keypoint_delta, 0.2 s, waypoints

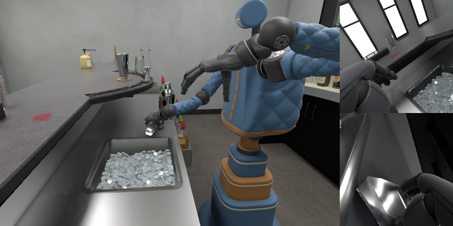R -99 526 1207, 6 82 56, -91 -20 37, 59, tips 17 11 124, 27 84 124, 6 88 125, -16 83 121. L 103 149 587, -19 94 28, 95 25 -20, 96, tips 17 13 122, 29 -106 123, 6 -107 125, -18 -107 121. Camera 1360, 0 34 94, 100 1 0

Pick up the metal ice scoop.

R499504500486496506513503495t502535493i499483498m500488499r500497500 L500500500
